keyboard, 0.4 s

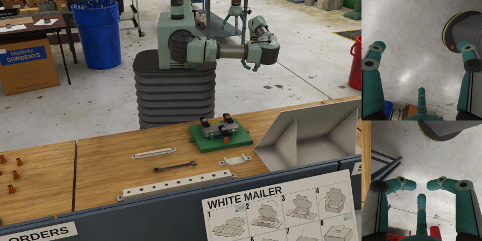R 366 653 1584, 0 100 0, -11 0 99, 23, tips 0 -20 133, 17 9 133, -17 10 133. L 327 553 2019, 0 100 0, -1 0 -100, 142, tips 0 82 147, 71 -41 147, -71 -41 147. Base. Camera 788, -2 52 86, 100 3 0

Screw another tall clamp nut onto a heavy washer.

R> r84
